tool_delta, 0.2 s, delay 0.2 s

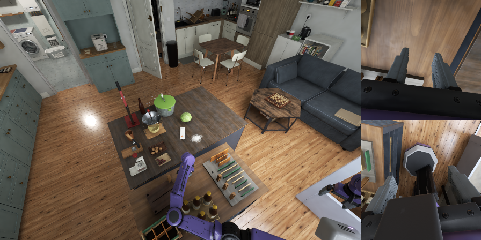R 783 903 238, 0 100 0, 77 0 -64, 94. L 18 1130 499, -1 100 0, -53 0 85, 42. Base. Camera 1315, -3 73 68, 100 3 0

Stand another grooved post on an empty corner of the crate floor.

R500500500500500500500 L411444516500499503500 B500500500
